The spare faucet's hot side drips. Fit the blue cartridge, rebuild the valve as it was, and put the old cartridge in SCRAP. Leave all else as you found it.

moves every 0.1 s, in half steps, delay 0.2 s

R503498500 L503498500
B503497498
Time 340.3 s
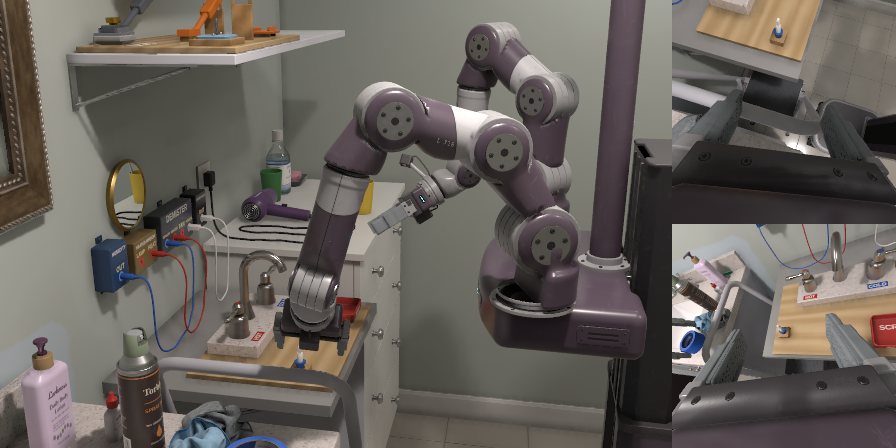C516 R519619648415550484498527596094e580524645 L489645559496573568599511494094e519539522

B512489493
B523480486
B532471479
B538465475
B541462474
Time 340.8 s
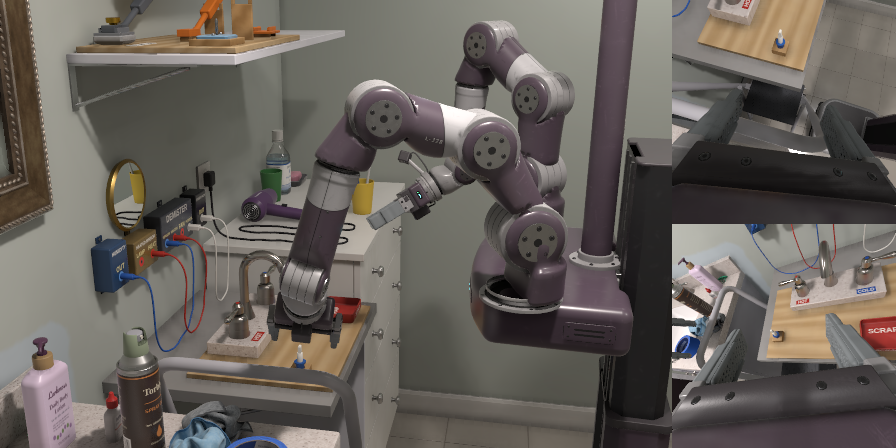C516 R515618664414550488503527596094e576524656 L481645576499573569599511489094e511539536

B539463475
B535467477
B528474482
B518483488
B507493495
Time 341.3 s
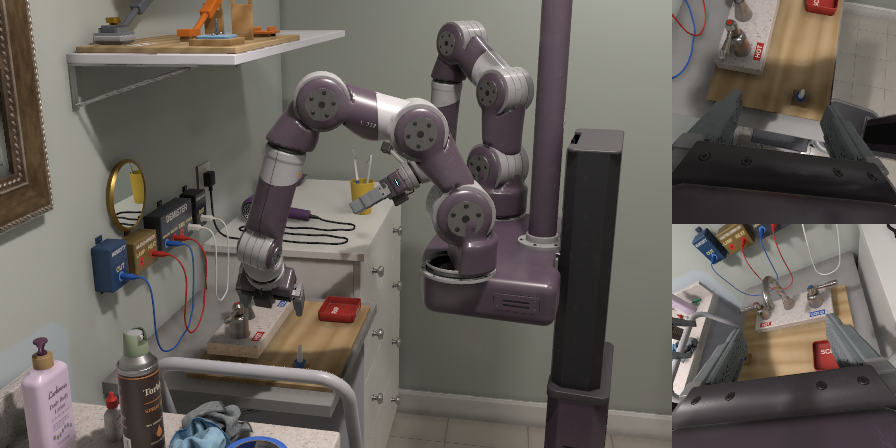C516 R509619695413550495511528595094e570523681 L468645610505573568598511481094e494539567

hold
hold
hold
hold
hold
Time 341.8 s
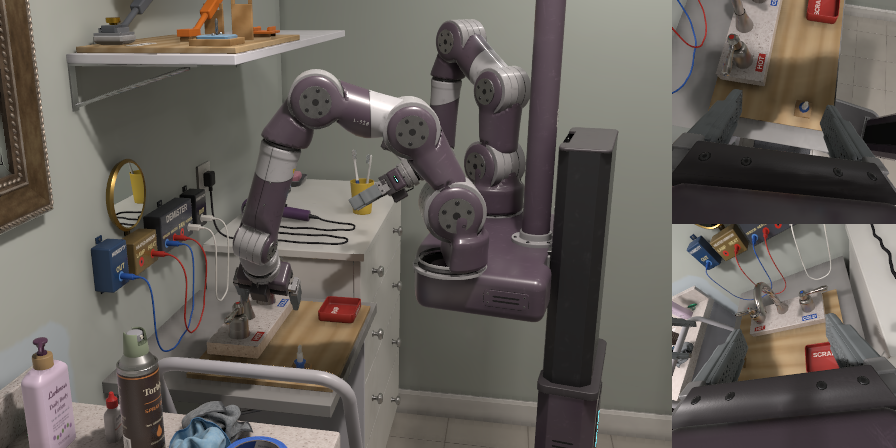C516 R510618694413550496511527596094e569523684 L468645610505573568597511481094e492539570

hold
hold
hold
hold
R488508496499498492500 L486504520498500499493
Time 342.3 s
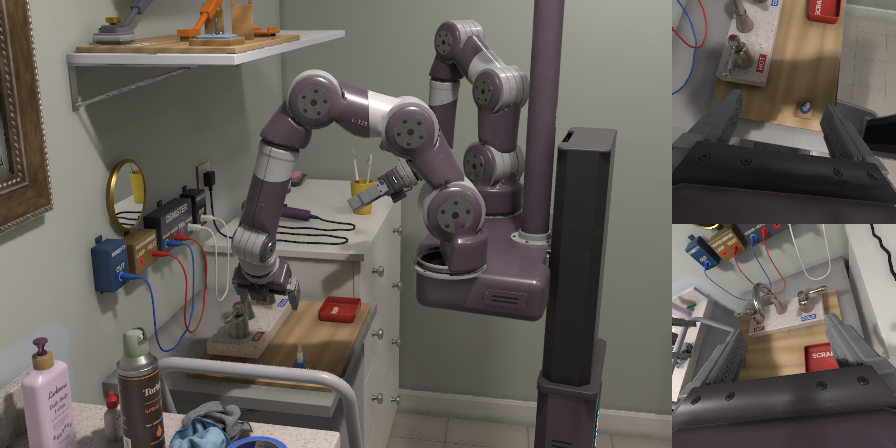C516 R509619695413550496511527596094e569523684 L467645611505573568597511480094e492539571

R474520492495496482494 L470510543495500497481
R462526488494496474500 L456516559493502495500
R454530482495498469494 L446520570493502495487
R450532474497500466500 L443520575493500495500
R450532467498500464496 L443518575493500495489
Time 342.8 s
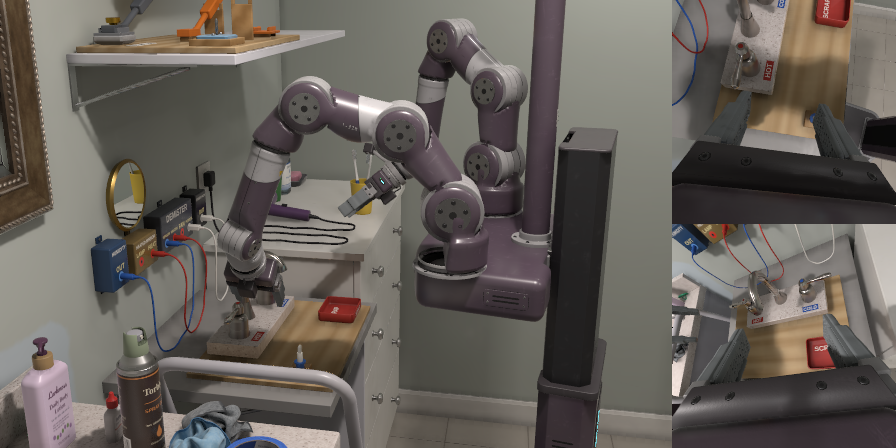C516 R499625692426567491515529595084e562523681 L457649625510576564597506478062e487545580

R451534458501502467500 L445518571492500497500
R454540451506506467495 L450518568494500498495
R459544440510508472500 L459512555497498498500
R464542436512510479495 L471508538497498498500
R482534446511508488500 L486502520
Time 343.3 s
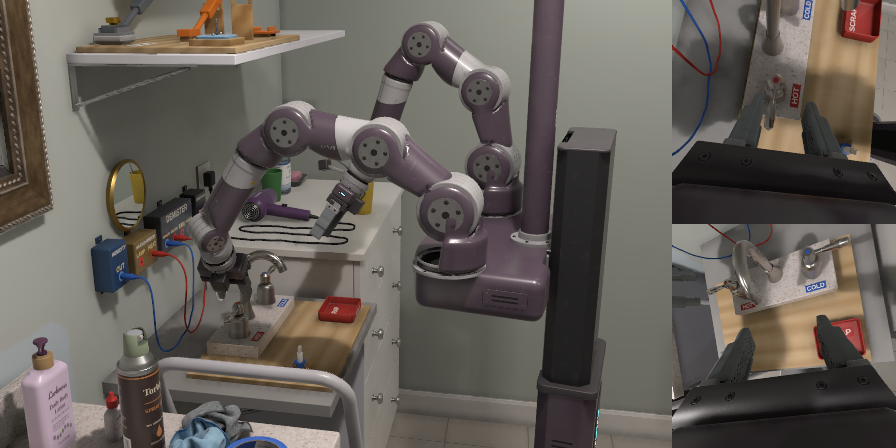C516 R485637678449586498528519594070e547525672 L443655643514580559598500478046e481557592

R495522465511506495500
R500516473508504499500
R500518473506504499500
R500522473504504498500
R501528467506506499496
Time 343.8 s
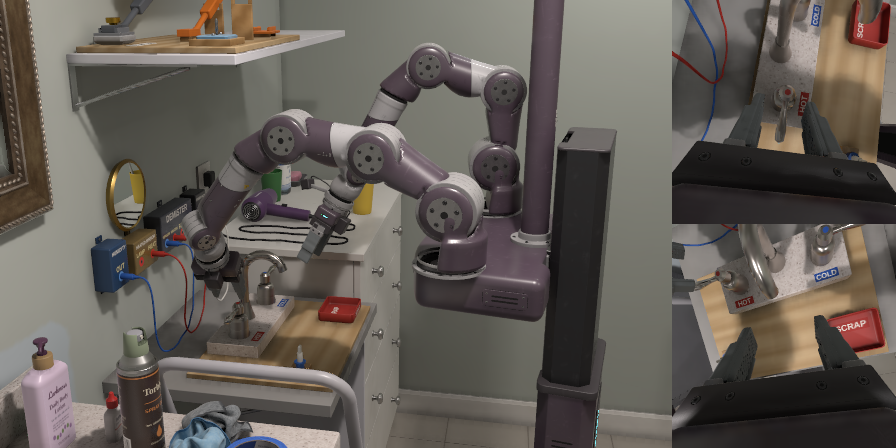C516 R482643669453588507533511594070e553538661 L442655644513580559598500478046e480559594

R502538455510508502500e513552470
R504544449514508505496e486536468 L501498498e500500500
R506548446513508509500e473530462
R512552445514510512500e472536456 Le497500500
R513546453511508512500e477534457
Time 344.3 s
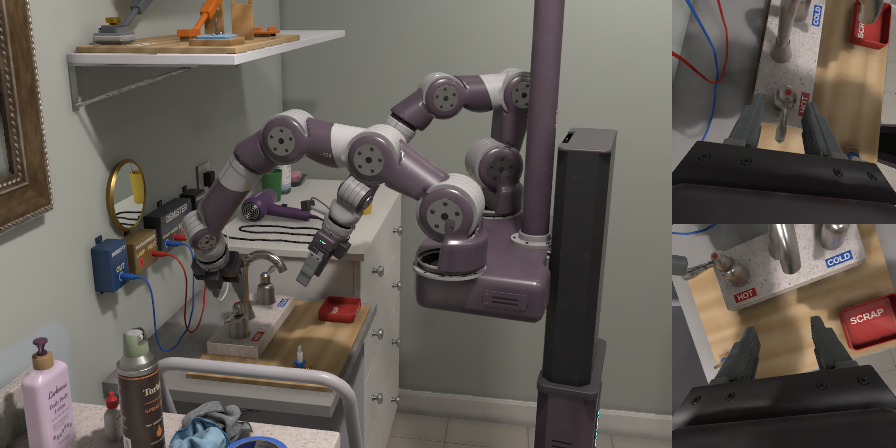C516 R483654656452585519540502592062e554551653 L442655644513580559598500478046e480559594

R511534464506504512500e484526467
R508518479501502508500e493518483
R506506495
R504500501
hold
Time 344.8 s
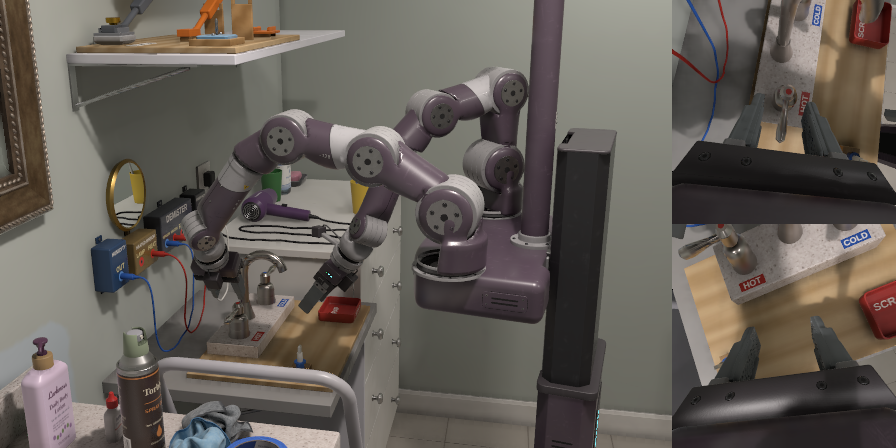C516 R484662648446580526544500590062e550557645 L442655644513580559598500478046e480559594

hold
hold
L503498500
R504498501 L504496501
hold
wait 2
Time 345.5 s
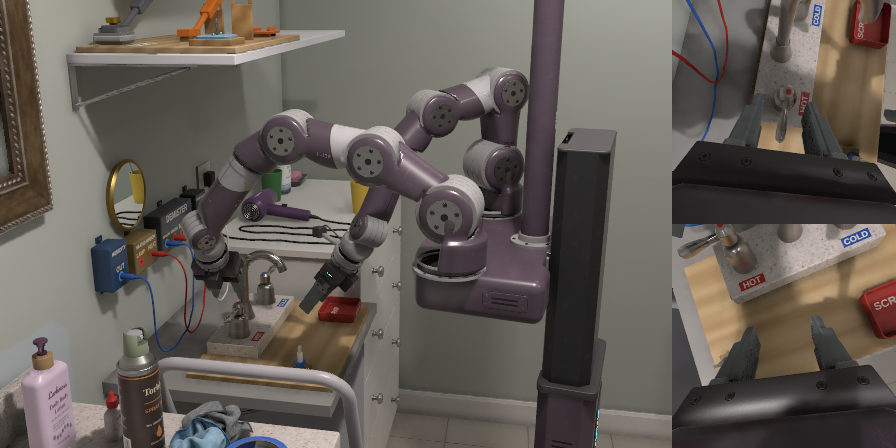C516 R485662648446580526544500590062e551557645 L442655644513580559598500478046e480559594

L508512516500502500500
L516526533
L518534537
L516536533502502501500
L511532522
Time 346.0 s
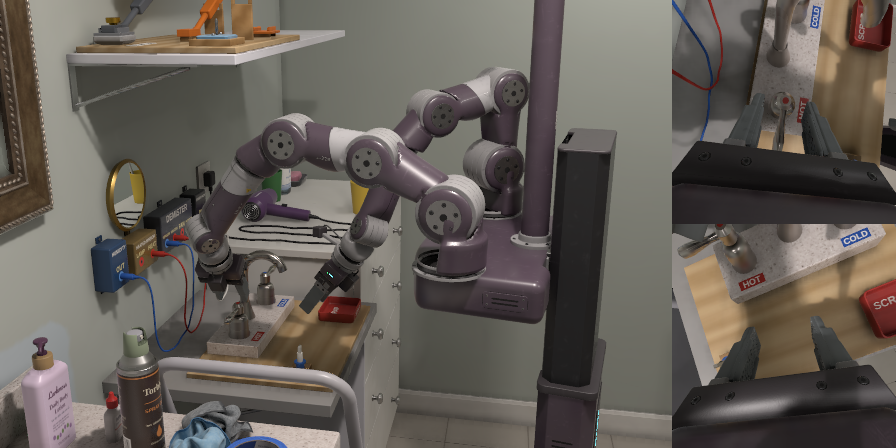C516 R485662648446580526544500590062e551557645 L445661651514580558597500477046e480563598

R503498500 L506526512
L504516505
L502506501500500500460
L502500501499500502460
L502500501499500502460
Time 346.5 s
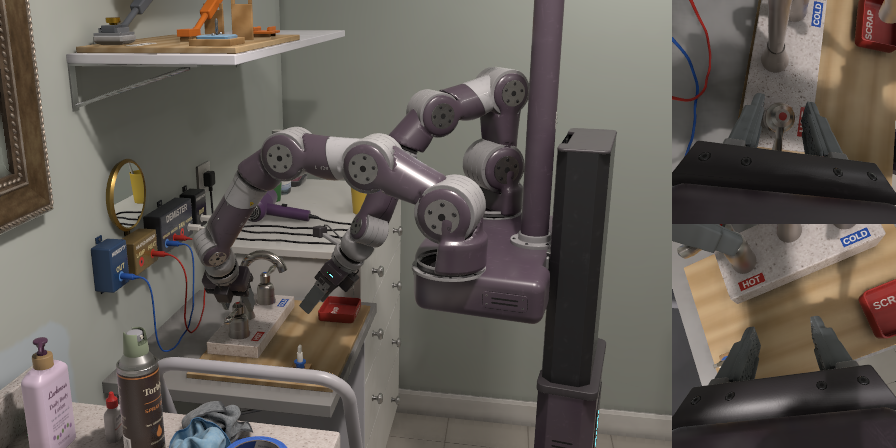C516 R485662648446580526544500590062e551557645 L446666653514580559597500476032e480568601

L503500500500500500476
hold
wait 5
L503480500
L502462497
L499458477
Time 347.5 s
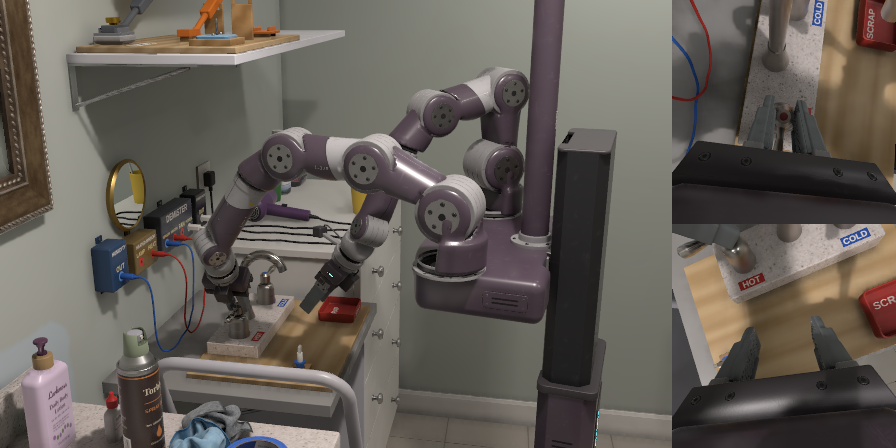C516 R485662648446580526544500590062e551557645 L446665653514580559597500476023e480567601

R500498500 L494470452
R480498501 L487494428
R457500502502500501500e460504494 L481520416501498498500
R434502503e443508491 L482552431504492498500
R422502504502500504500 L489578456506486499500
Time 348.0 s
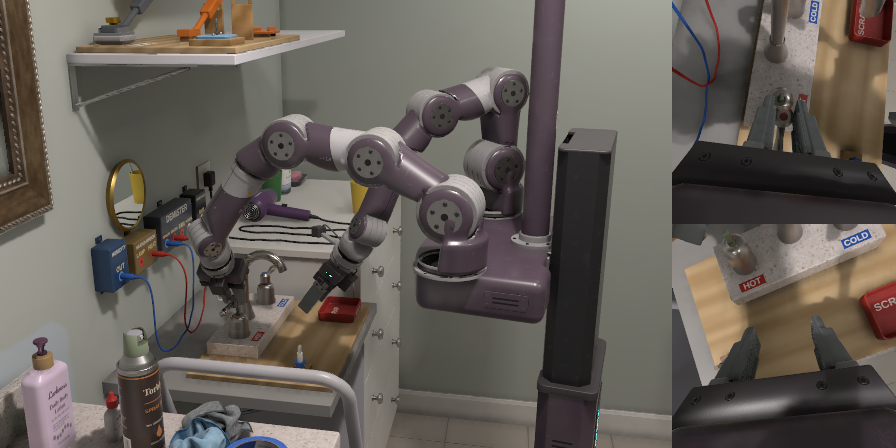C516 R480662648446580526544500590062e546557645 L443661639514579559597500477023e478563591

R415502506 L497588480507484500500
R415500506501500506500 L500580497507486500500
R419500507501500506500 L500562503504488501500
R426500504 L502542501503492502500
R442498503502500504500 L504528501502496501500
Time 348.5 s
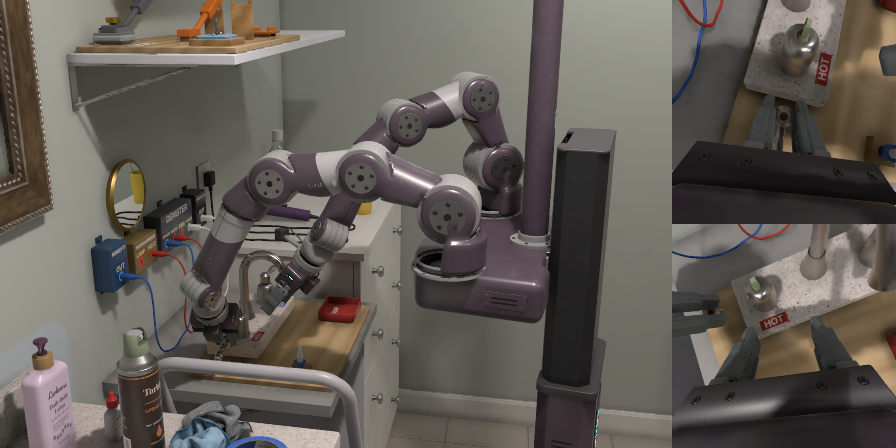C516 R459663650444578528544500590062e531564644 L441681633508575565599499488023e474581587

R460498501 L504518501500498500522
R480496501 L503508502
L503502502
hold
hold
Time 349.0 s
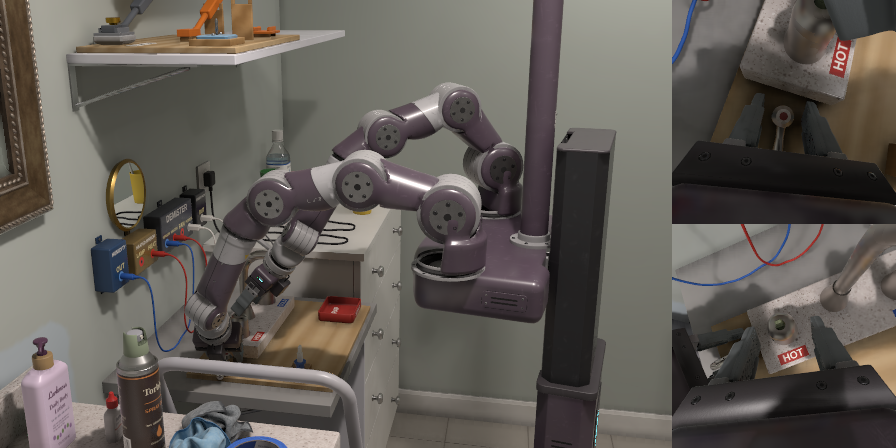C516 R447663650443577529544499590062e525567644 L441688633506575566600500491045e474585587

R502498501499500502500
hold
hold
hold
hold
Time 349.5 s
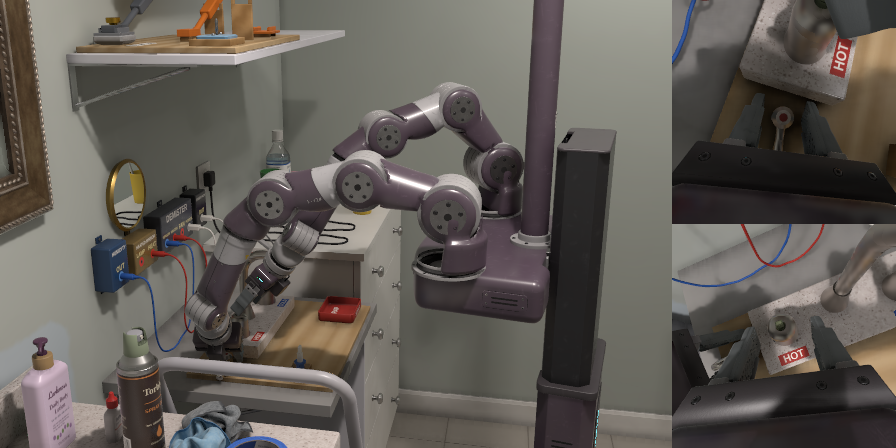C516 R447663650442577528544500590062e525567644 L441687633506575566600500491045e474585587

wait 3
R489512502 L502478494
R476526503500498500500 L503458482
R478538504 L501446467492504501500
R482540505 L499442453486508502500
R489534505 L496450443479510502500
R498524503 L496464439473512503500
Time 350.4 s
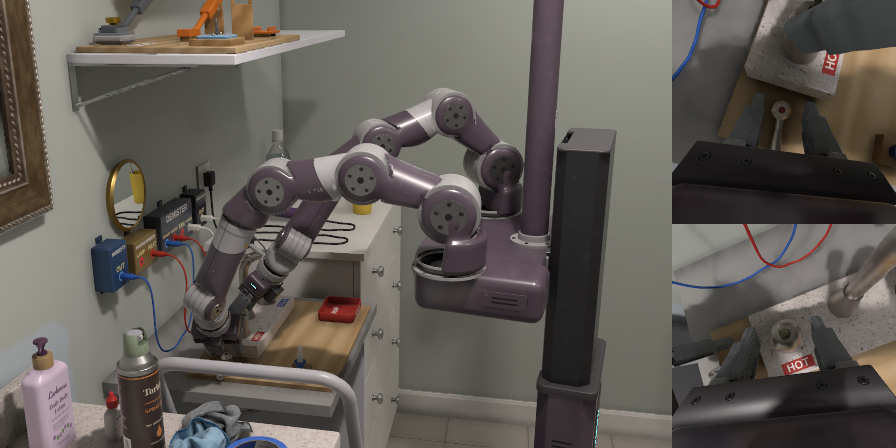C516 R442670651443577528543500590062e521575644 L440678628506577563599501489045e474574583

R500514503 L496472443473512503500
R502506501499500502460 L497478449476512503500
R502502501499500502460 L499482460480508503500
R502500501500500500460 L500486473486506502500
R503500500500500500490 L500494486
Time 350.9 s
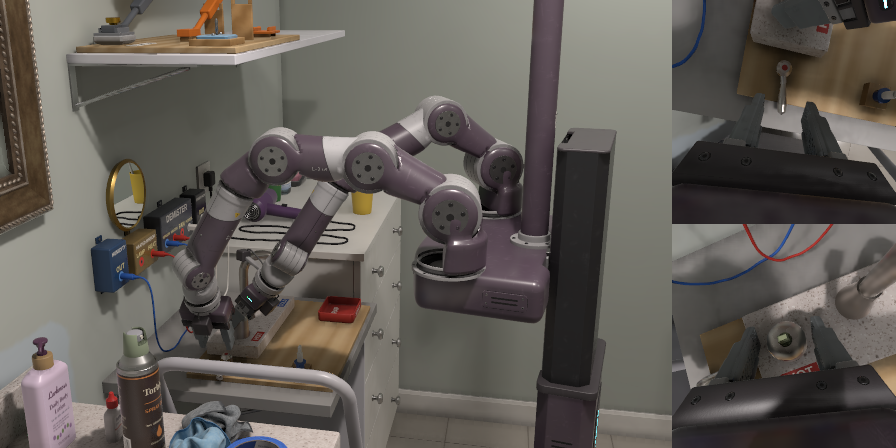C516 R440675652442577528544500590044e520579645 L439670612508590543598501479045e476563580

R503500500500500500490 L501498496496502499500
R503500500500500500490
L504498501500500500500
hold
hold
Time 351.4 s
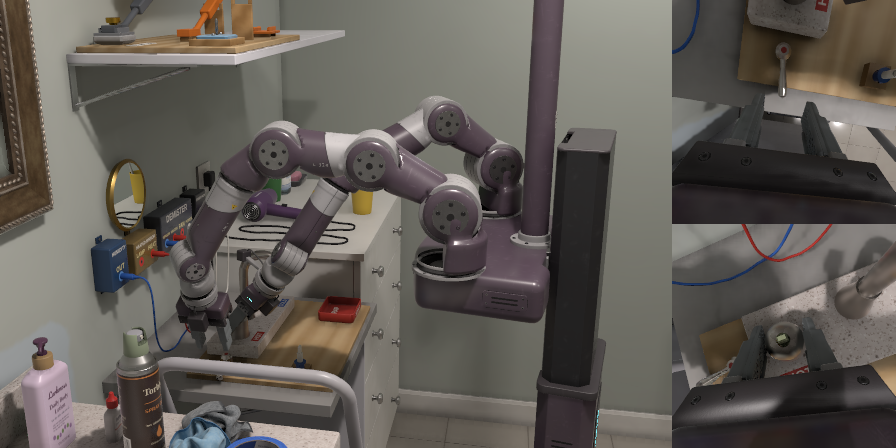C516 R440675652442577528544500590044e520579644 L438669610509591540597500477045e476562580

L502498501
hold
hold
R503476500 L503498500500540517500
R503448500 L501500498499578533500
R504420498 L501498498498590538500
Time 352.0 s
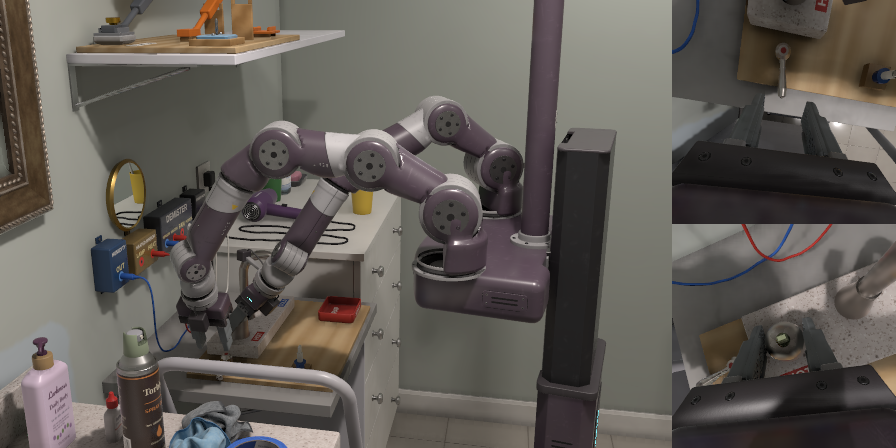C516 R440672651442577528544500590044e520578645 L438669610509592538590508457045e476562581

R513410499 L503496500498592538500
R548430494 L506498499499594536500
R583462490 L503498500497594535500
R600488490 L503498500497594532500
R606510489 L503498500498594530500
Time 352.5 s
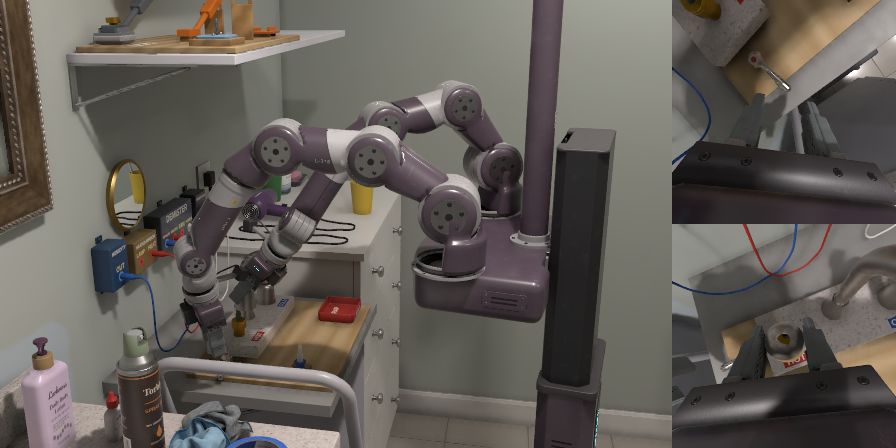C516 R450656650442576528543500590044e529560644 L438670609507595530526528407045e478561583

R595540491 L501498498497594529500
R576566492 L501498498495594528500
R544584497 L501500498496596527500
R517588500e481570492 L501500498496596524500e502498504
R507572500 L501498498494596523500
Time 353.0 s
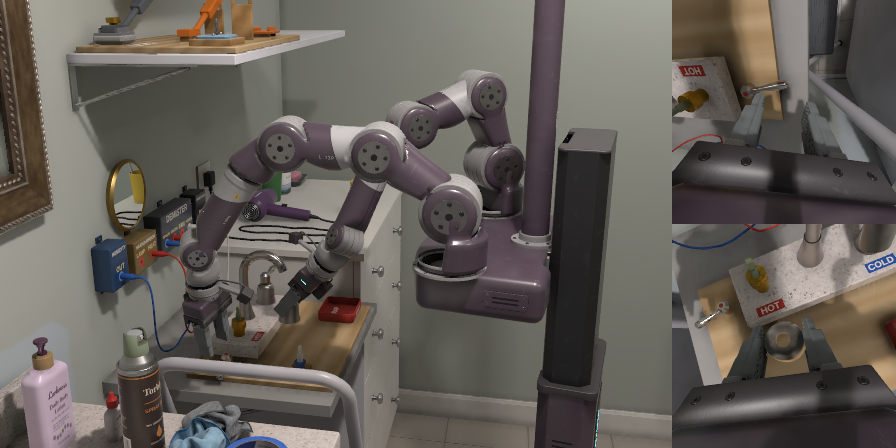C516 R471669647442576528544500590044e539566642 L438670608505597522436520426045e479561586

R506548499 L501498498495596521500
R506530499 L503496500496598519500
R503518500500498500518 L503498500495598518500
R502510501 L503500500493598517500
L501498498492596514500
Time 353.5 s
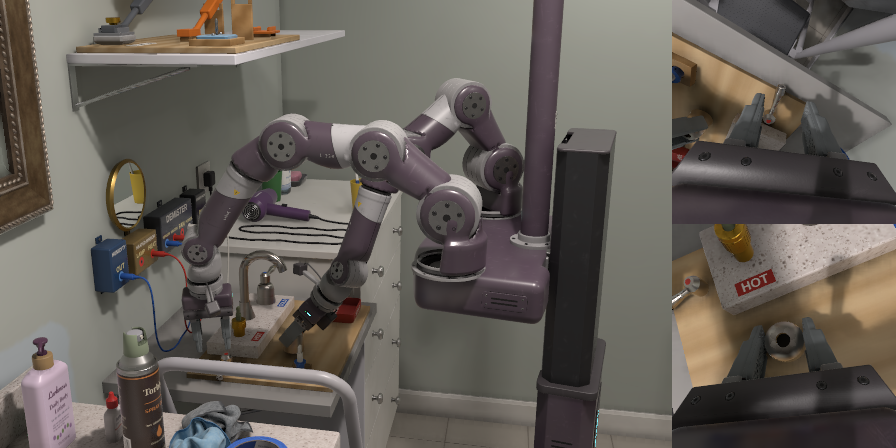C516 R471683647442577528543500590061e536578641 L438670608503599514400502509045e480560588

R502500501 L501498498494596513500
L503498500492598511500
L504498498492598511500
L501498498491598509500
L501498498491598506500
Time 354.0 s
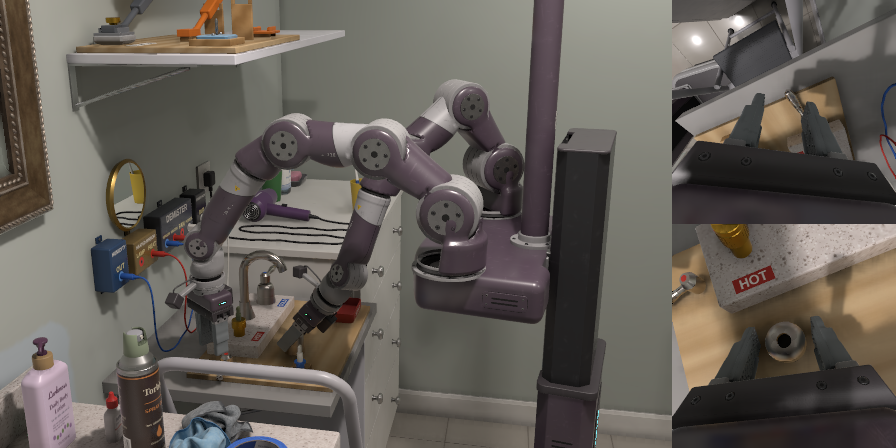C516 R471684647442577528543500590062e536578641 L438670607501600505458496591045e482560591

L501498498492592504500
L503498500496556502500
L503496500497518500500
hold
hold
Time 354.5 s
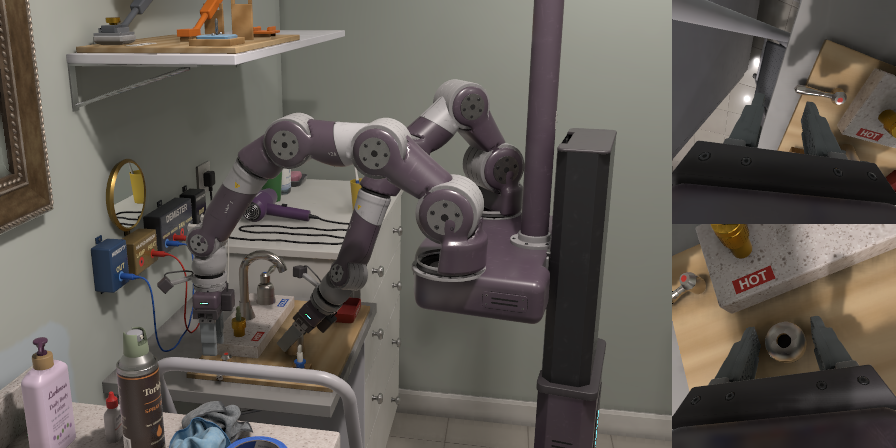C516 R471684647442577528543500590062e536578641 L438670607500600500511500599045e482560592

R515482496 L506494526
R529464491e509458491 L512488552e506502516
R540448492498500499500 L517480573
R544438497 L518478589502502501500
R546436508498502496500 L520480597502506501500
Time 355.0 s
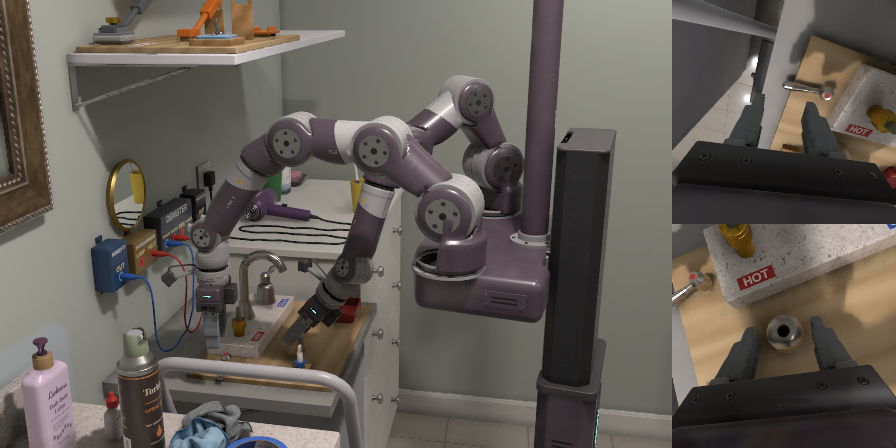C516 R476677645442577527543500590062e539570640 L439668617500600500510500599045e484560598

R541440514497502493500 L518480596500510500500
R531454515497500493500 L516486589500518500500
R522468511 L517494580501528498500
R513482506 L514498566503532500500
L510498551502530501500
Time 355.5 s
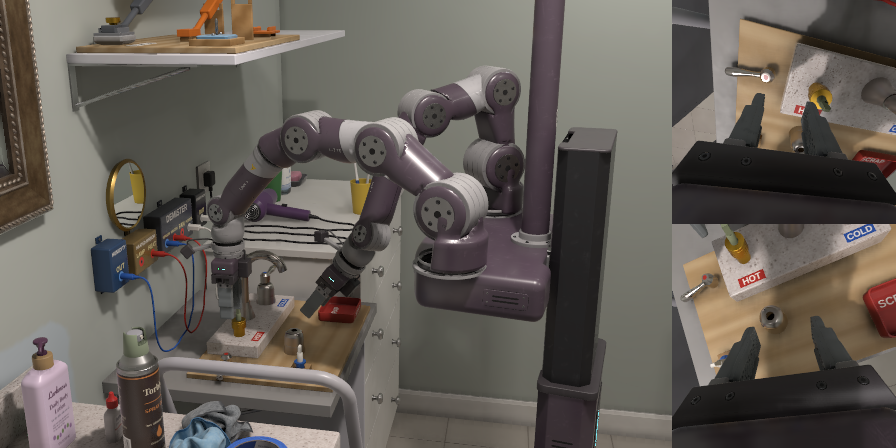C516 R486662648445579526543501590062e547555643 L444664644500600499528500596045e489563611

R501498498 L508500537502524501500
L506500526500518500500
Re485494494 Le500512507
hold
L501498498502500501500
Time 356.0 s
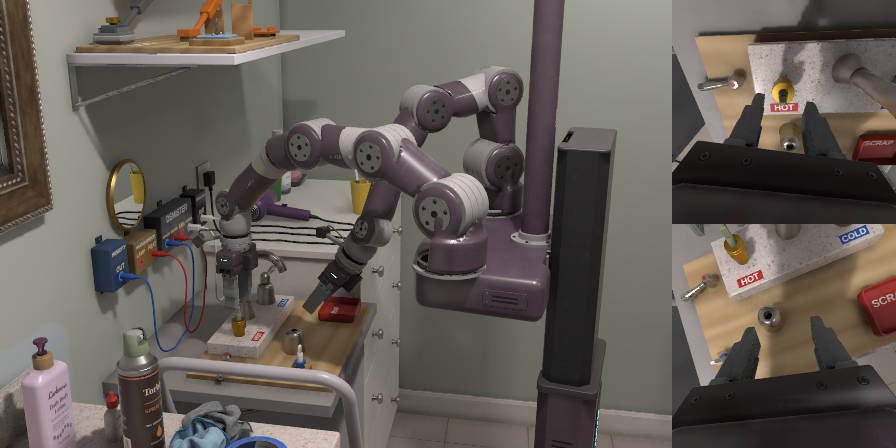C516 R486662648445579526543500590062e546554643 L445664651500600499544501590045e491567616

hold
hold
hold
hold
hold
L501498498
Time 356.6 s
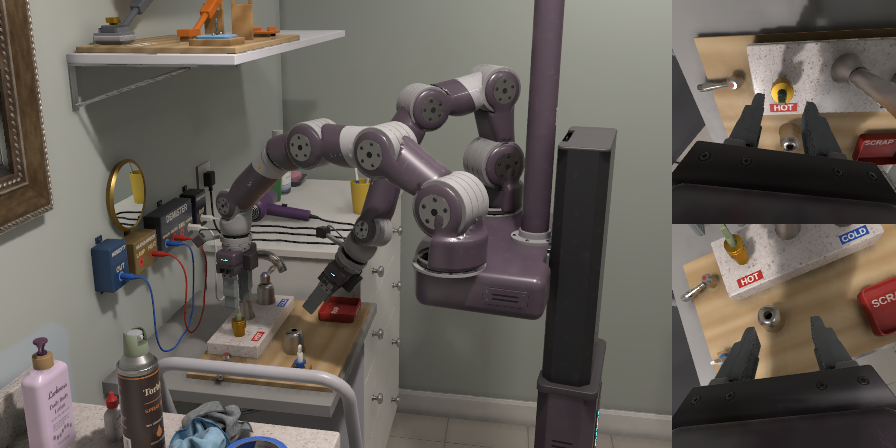C516 R486662648445580526543500590062e545553643 L445664651500600500544500590045e491567616

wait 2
L501518498500500500497
L500540497500498500500
L498548496
L500546497
L501538498
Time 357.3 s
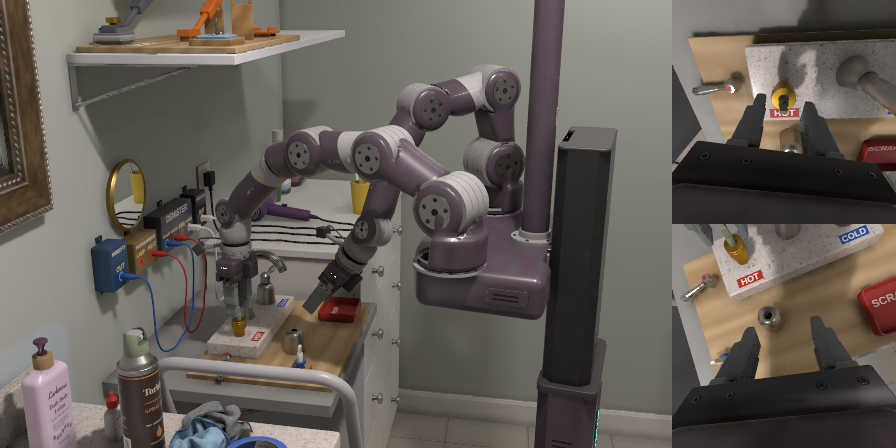C516 R486662648445580526543500590062e545553643 L445671651500600500543500590042e489573617

L503528500
L503514500
L501504498500500500460
L501500498500500500460
L501500498500500500469
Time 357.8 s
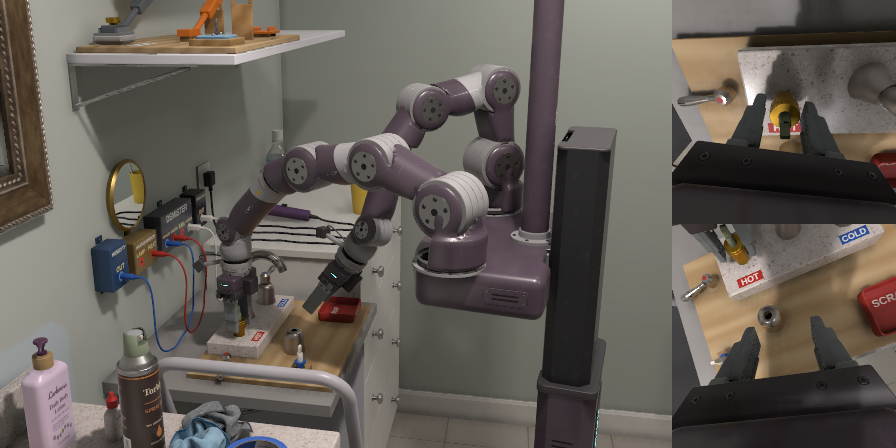C516 R486662648445580526543500590062e545553643 L445678651500600500543500590031e489578617

hold
hold
hold
hold
L500502497502454501500
L500500497502408501500
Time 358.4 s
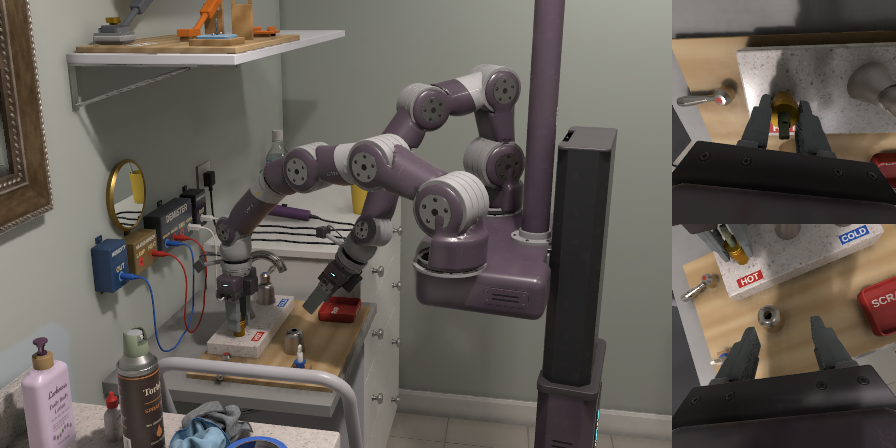C516 R486662648445580526543500590062e545553643 L445678651500600500538500592031e489578617

L500500497501394498500
L500500497503392500500
L500500497502390501500
L500500497502392501500
L500500497503392500500
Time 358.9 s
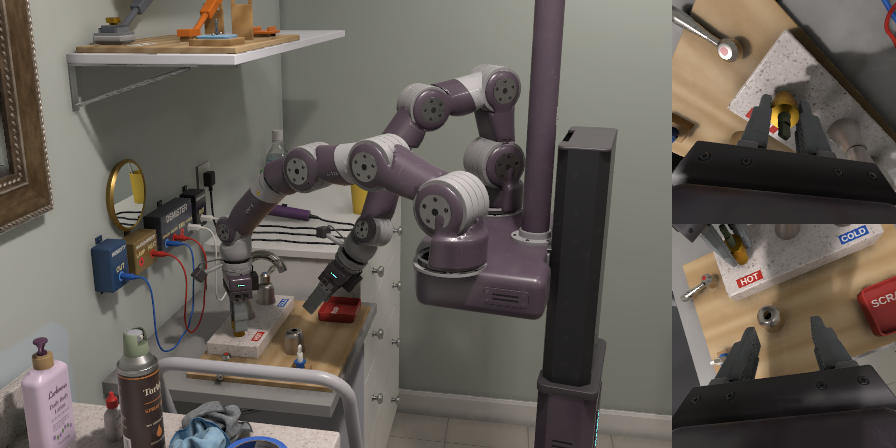C516 R486662648445580526543500590062e545553643 L445678651500600500442500581031e489578617

L501500496503392500500
L501500496502392501500
L501500496500392500500
L501500496500390500500
L501500496500390500500
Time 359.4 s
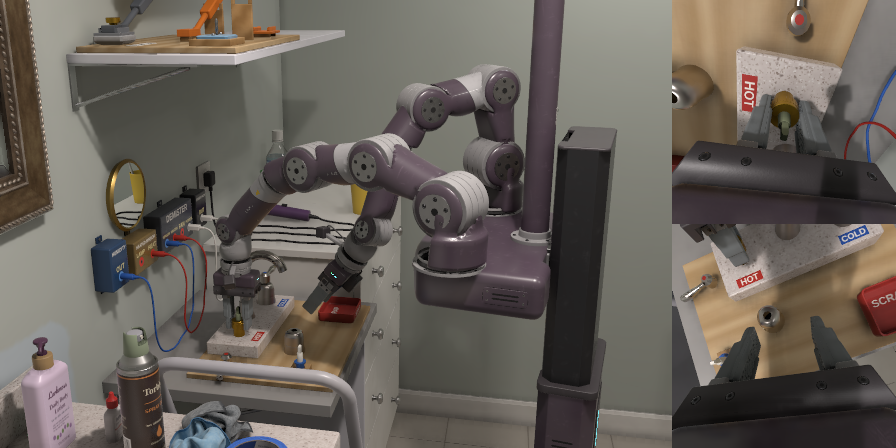C516 R486662648445580526543500590062e545553643 L445678651500600500400500503031e489578617

L501500496500392500500
L502500497502392501500
L502500497503392500500
L502502497501392498500
L502502497501392498500
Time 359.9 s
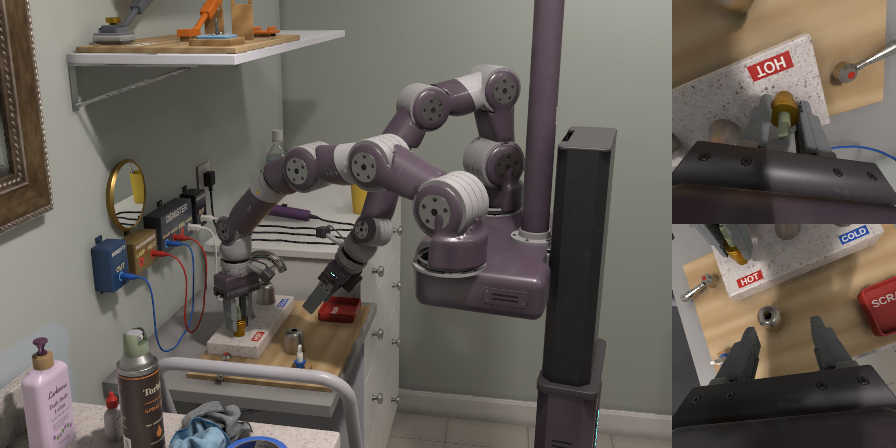C516 R486662648445580526543500590062e545553643 L445678651500600500447499416031e489578617

L502502497501396498500
L502502497501414498500
L502502497503438500512
hold
L504500498501504498500
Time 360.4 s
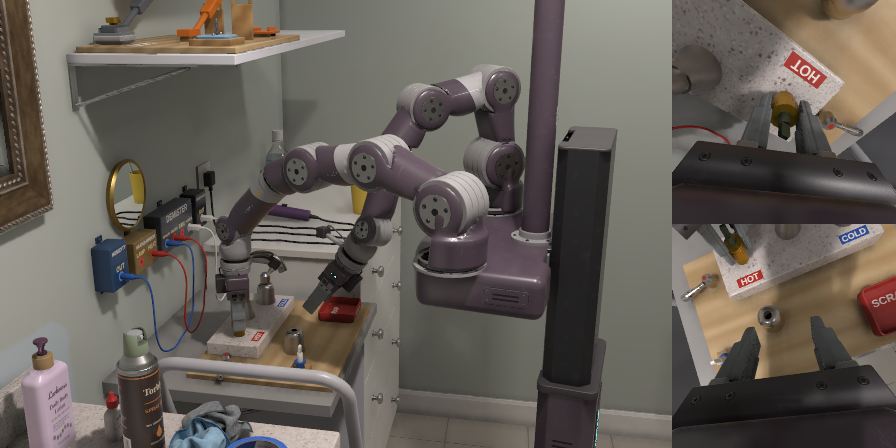C516 R486662648445580526543500590062e545553643 L445678651500600499528499404032e488578617

L503496500500548500500
L503498500502586501500
L503498500500604500500
L501498498499606502500
L500498500499606502500
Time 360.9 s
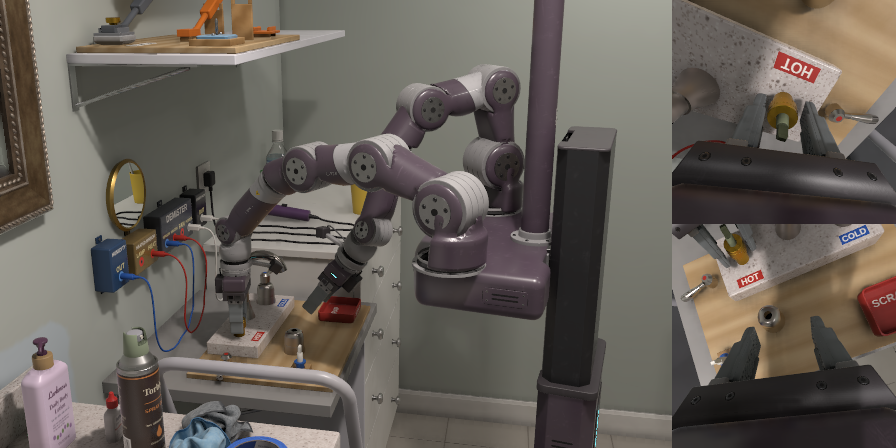C516 R486662648445580526543500590062e545553643 L445679650500600500466500406043e488578617

L502498501500608500500
L503498500500606500500
L501498498499606502500
L503498500499606502500
L503498500500606500500
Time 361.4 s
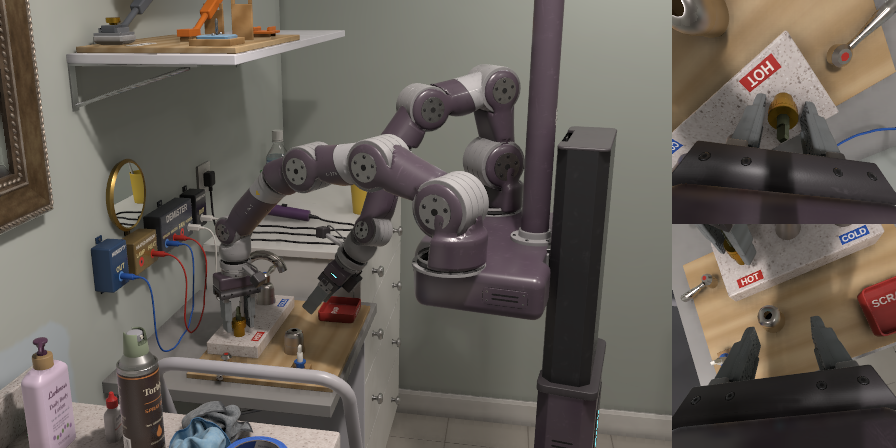C516 R486662648445580526543500590062e545553643 L445679650500600500404500471043e488578617

L503498500500608500500
L501498498499606502500
L501498498499606502500
L503498500500606500500
L503498500500606500500
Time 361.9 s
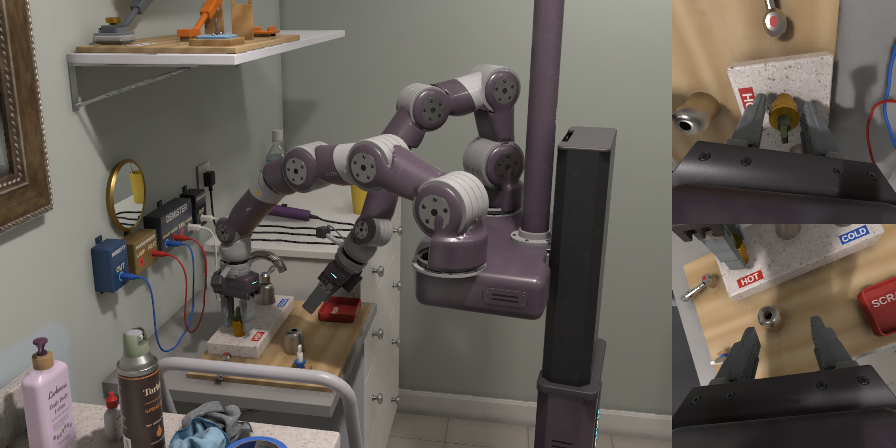C516 R486662648445580526543500590062e545553643 L445679650500600500426500567043e488578617

L502498501502606501500
L502498501502606501500
L501498498499602502500
L501498498499584502500
L503498500500560500500
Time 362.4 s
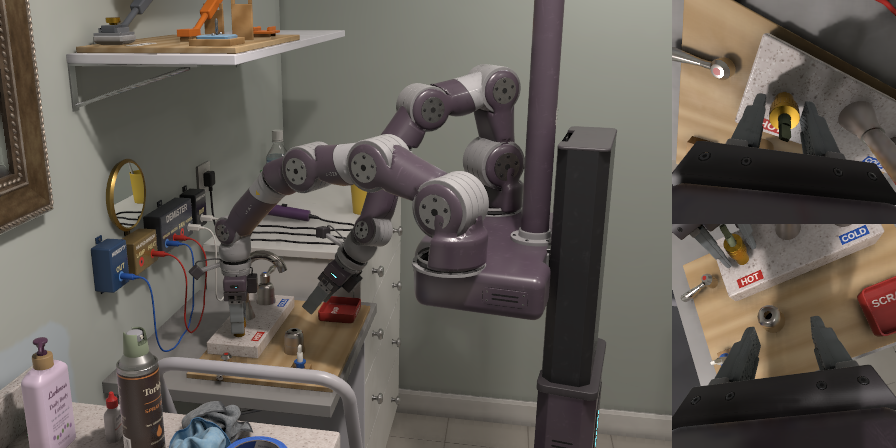C516 R486662648445580526543500590062e545553643 L445679650500600500525500597043e488578617

L503498500500532500500
hold
hold
L501498498502500501460
L501498498502500501460
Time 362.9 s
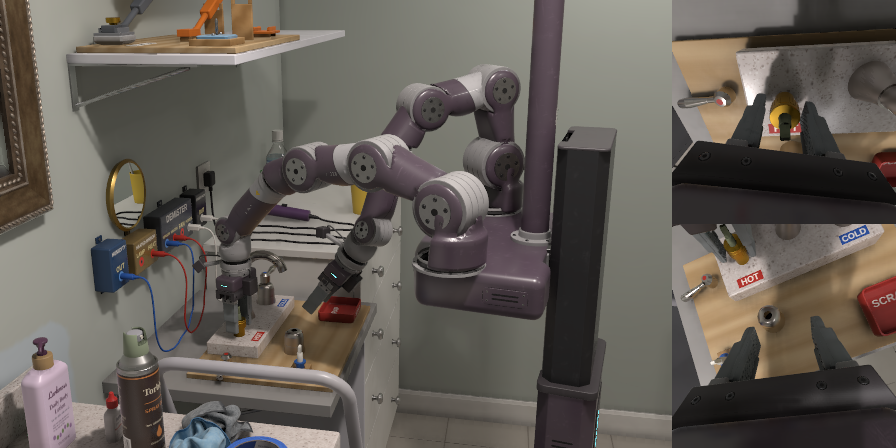C516 R486662648445580526543500590062e545553643 L445679650500600500544500590043e488578617

L503498500500500500462
hold
L502498497500492500500
L502498497500454500500
L502498497500412500500
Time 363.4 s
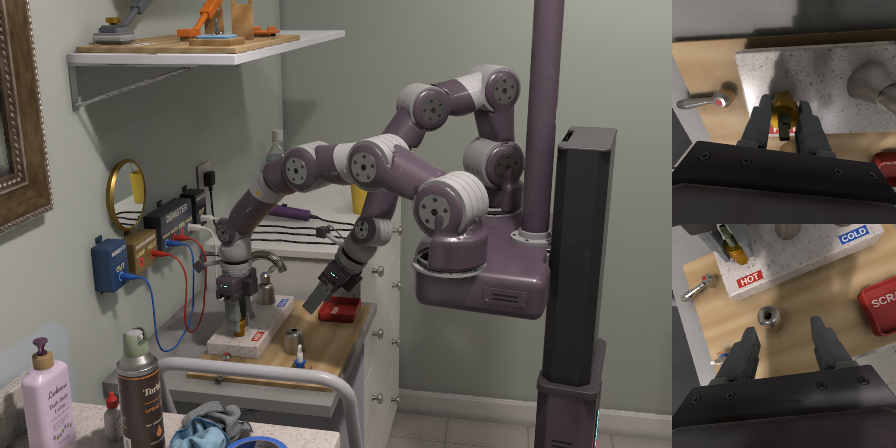C516 R486662648445580526543500590062e545553643 L445679651500600501542499591031e488578617

L502498497501394498500
L502498497501392498500
L502498497501392498500
L502498497501392498500
L502498497501392498500
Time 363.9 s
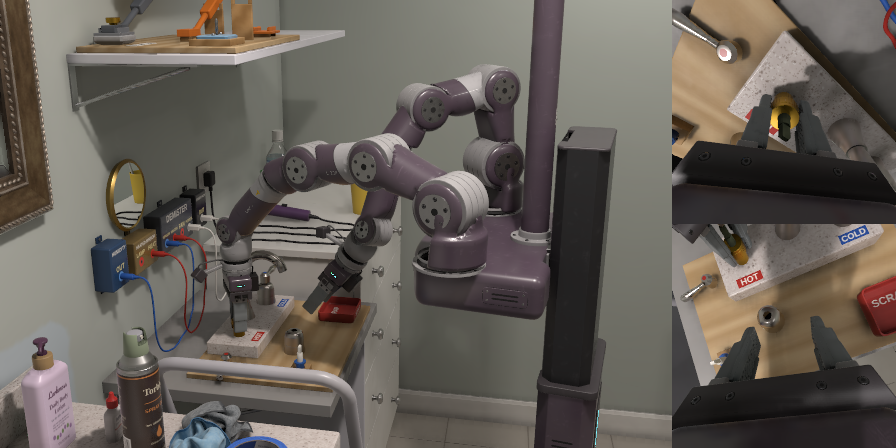C516 R486662648445580526543500590062e545553643 L445679651499600500443500582031e489578617

L502498497501392498500
L502498497501392498500
L502498497503392500500
L502498497503390500500
L502498497501392498500
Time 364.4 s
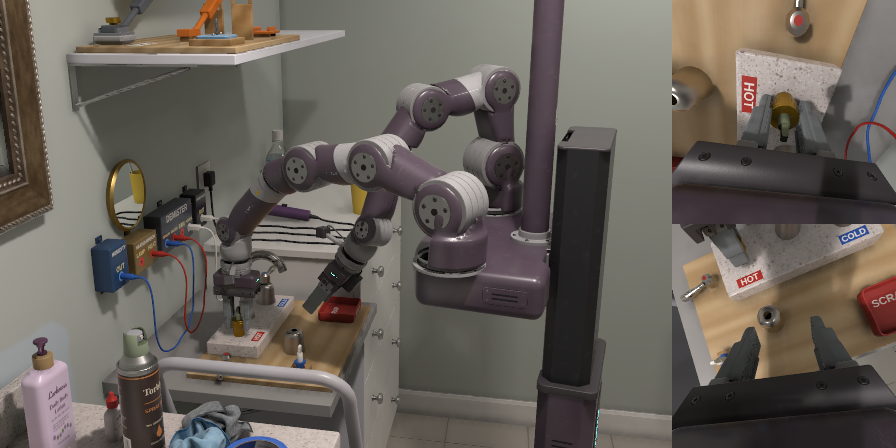C516 R486662648445580526543500590062e545553643 L445679651500600500400500493031e488578617

L502498497501392498500
L502498497501392498500
L502498497501390498500
L502498497501392498500
L502498497503392500500
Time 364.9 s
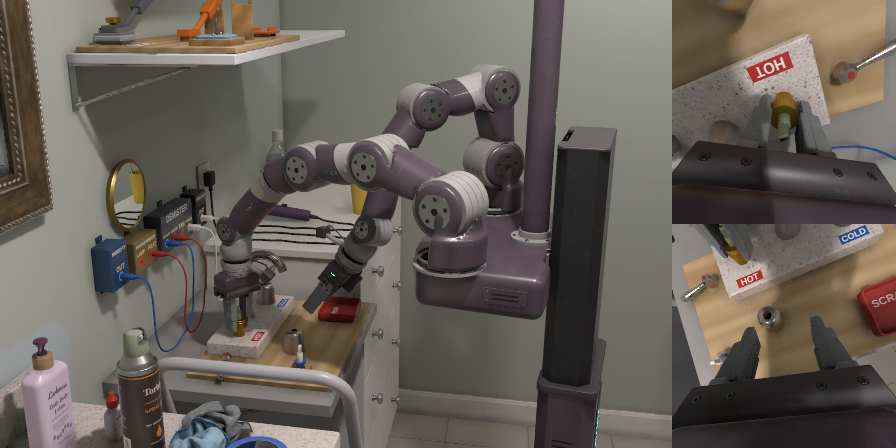C516 R486662648445580526543500590062e545553643 L445678651499600499455499411031e489578618

L502498497503394500500
L502498497503414500500
L502498497503440500512
L502498497503470500500
L501498498503496500500
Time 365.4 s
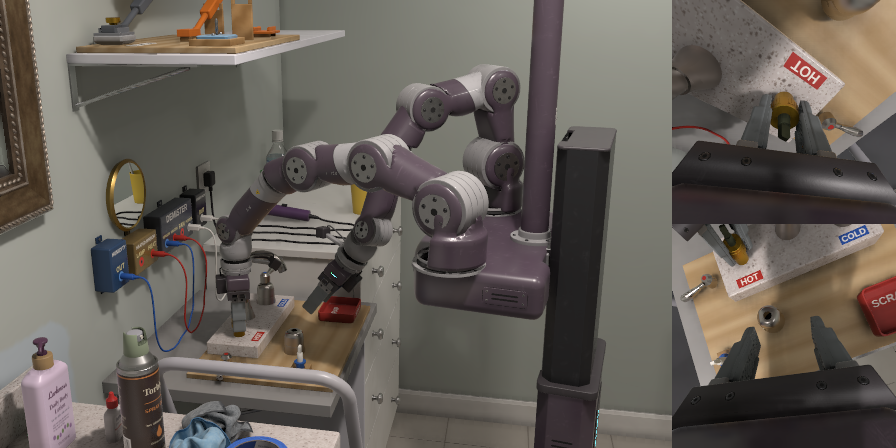C516 R486662648445580526543500590062e545553643 L445678651500600499528499404035e488578618

hold
hold
hold
hold
hold
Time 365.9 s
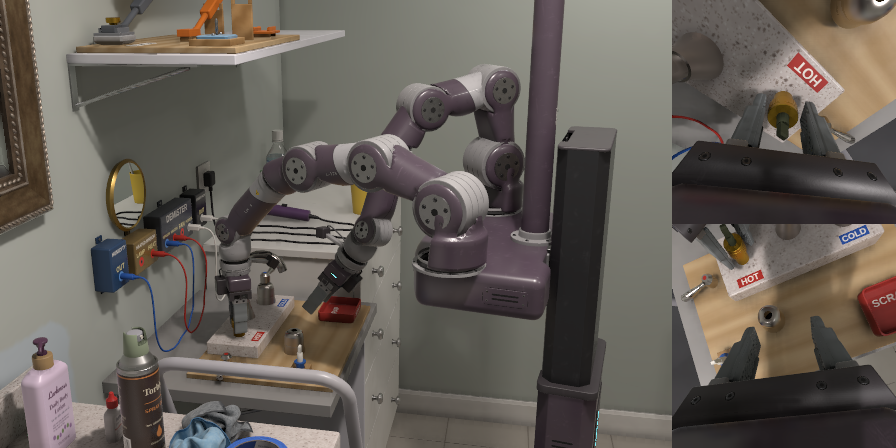C516 R486662648445580526543500590062e545553643 L445678650500600500530500404043e488578617

L503496500500546500500
L503498500499592502500
L501498498499606502500
L501498498499606502500
L503498500500606500500
L503498500500608500500
